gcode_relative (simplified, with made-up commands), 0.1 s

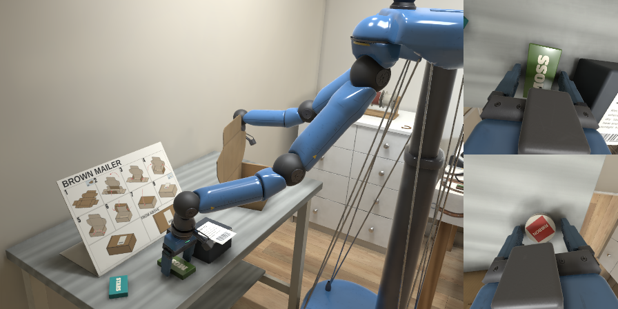R 695 -210 818, 21 2 -98, 9 -100 0, 80. L 517 601 817, 20 -6 -98, -26 -96 0, 78. Base. Camera -23 1485 1590, 36 -85 -38, -92 -40 3

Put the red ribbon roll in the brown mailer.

T1 G91 G1 X0.0 Y0.0 Z0.0 A0.0 B0.0 C0.0 S52.9
T2 G91 G1 X0.0 Y0.0 Z0.0 A0.0 B0.0 C0.0 S51.5
